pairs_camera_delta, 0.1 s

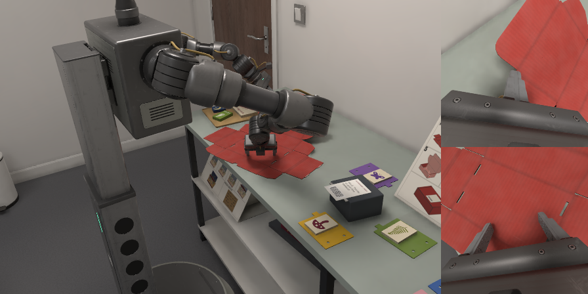R 156 22 1566, 12 40 91, 99 -3 -12, 90. L 245 -215 1796, 72 65 25, -37 66 -66, 0. Base. Camera 809, -8 -87 -48

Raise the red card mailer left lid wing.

R: position x=+1 y=+11 z=+6 rotation rx=-0.9 ry=+0.0 rz=+0.2 grip=+1 | L: position x=-25 y=-22 z=-44 rotation rx=-0.9 ry=+0.6 rz=+0.8 grip=+1 | base forward=+0 left=+0 turn_left=+0.0
